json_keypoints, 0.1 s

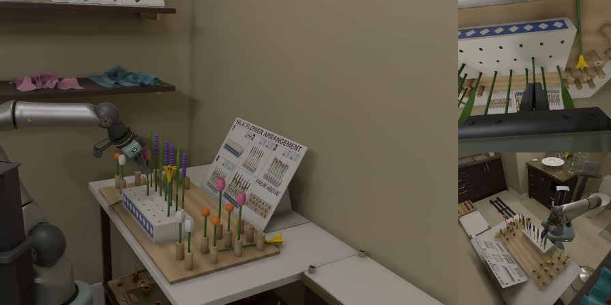R 336 -174 159, 37 -38 -84, 71 70 0, 3. Camera -920 -733 670, 93 21 -31, 24 -97 4
{"arm": {"points": [291.3, -127.8, 260.6, 327.9, -181.9, 159.3, 344.6, -165.6, 159.3]}}

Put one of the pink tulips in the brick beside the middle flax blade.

{"arm": {"points": [291.2, -127.7, 247.5, 328.9, -180.8, 146.2, 343.4, -166.6, 146.2]}}
